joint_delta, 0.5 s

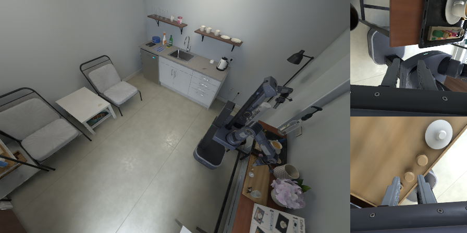R joints -41 -2 -59 119 -25 57 44, 314 -351 1059, 0 0 -100, -76 -65 0, 30. L joints 12 7 -34 78 15 106 -44, 320 417 1216, 0 -57 -82, 0 -82 57, 31. Torso joints 584. Base. Camera -259 -1094 2167, -27 55 -79, 83 54 9

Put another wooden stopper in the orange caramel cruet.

R528557478521549429446500 B500500500
